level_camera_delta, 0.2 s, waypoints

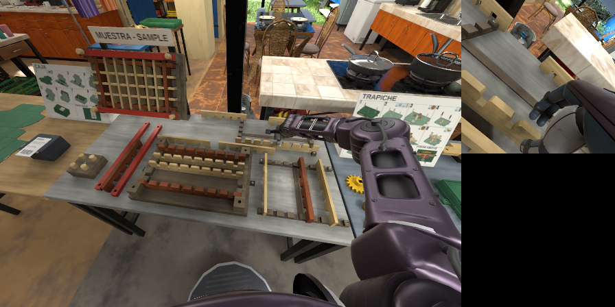R 220 549 541, 0 100 0, 15 0 99, 25, tips 12 21 105, 20 58 105, 5 58 105, -8 34 55, -18 33 49. Base. Camera 607, 0 76 64, 100 0 0

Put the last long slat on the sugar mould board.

R500509500500500500501t500500500i500500500r500500500l500500500 B500500500
